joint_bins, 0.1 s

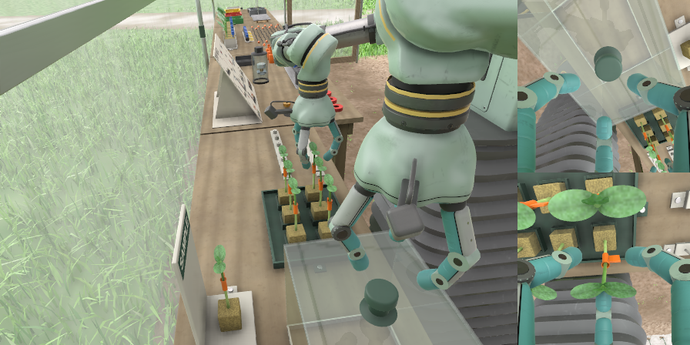R joints 77 26 -78 125 -141 127 -3, 371 -74 142, 0 0 -100, -57 -82 0, 50, tips 0 -33 147, 28 16 146, -29 16 146. L joints 135 67 -123 119 -107 110 12, 381 361 276, -1 0 -100, 100 1 -1, 54, tips 0 35 147, 30 -18 147, -31 -17 147. Torso joints 395. Base. Camera 520 596 539, -3 -84 -54, -99 8 -7

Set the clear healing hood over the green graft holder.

135 129 133 130 133 133 131 97 128 128 128 128 128 128 128 128 128 127 128 128 127 128 128 127 98 128 128 128 128 128 128 128 128 128 128 128 128 128
